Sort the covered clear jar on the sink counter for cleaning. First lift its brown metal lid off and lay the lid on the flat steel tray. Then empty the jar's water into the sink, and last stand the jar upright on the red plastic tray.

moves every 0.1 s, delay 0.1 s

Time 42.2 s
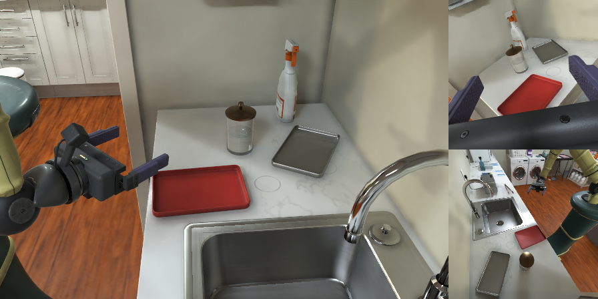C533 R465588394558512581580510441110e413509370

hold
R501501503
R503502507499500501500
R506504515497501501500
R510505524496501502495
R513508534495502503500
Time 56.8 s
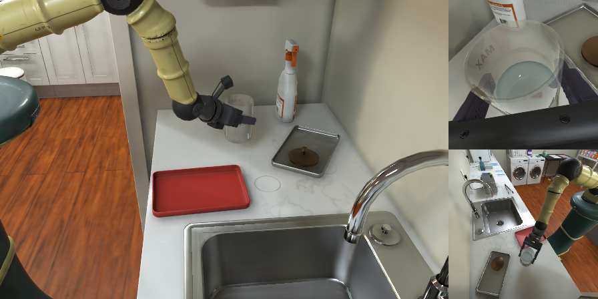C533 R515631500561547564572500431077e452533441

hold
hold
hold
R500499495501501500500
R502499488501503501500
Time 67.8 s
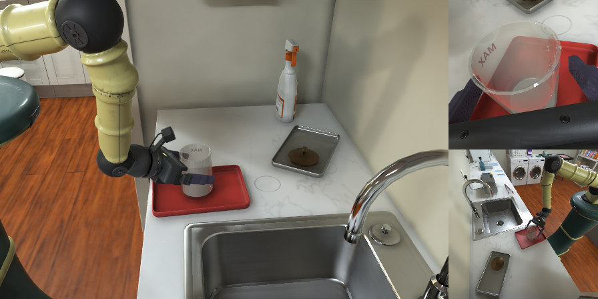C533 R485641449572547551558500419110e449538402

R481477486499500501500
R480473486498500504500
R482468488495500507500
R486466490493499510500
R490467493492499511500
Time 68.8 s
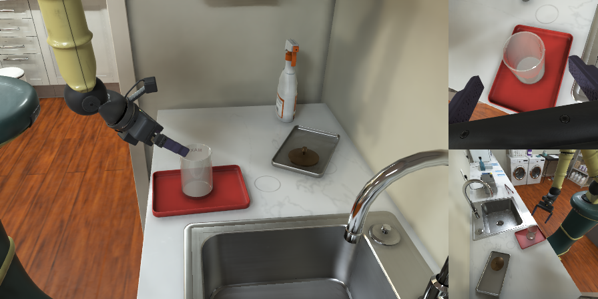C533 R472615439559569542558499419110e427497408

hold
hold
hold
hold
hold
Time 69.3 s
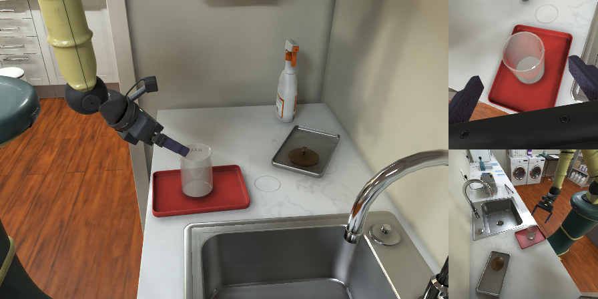C533 R472615439559569542558500418110e427497408

R500500500
hold
R500500501
hold
hold
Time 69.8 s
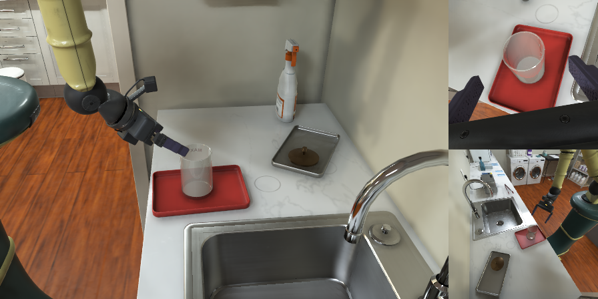C533 R472615439559569542558500419110e427497408

hold
hold
hold
hold
hold
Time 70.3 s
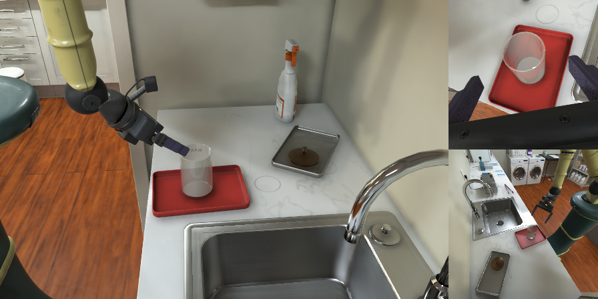C533 R472615439559569542558500419110e427497408

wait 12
R498499499
hold
hold
hold
R500499499
done
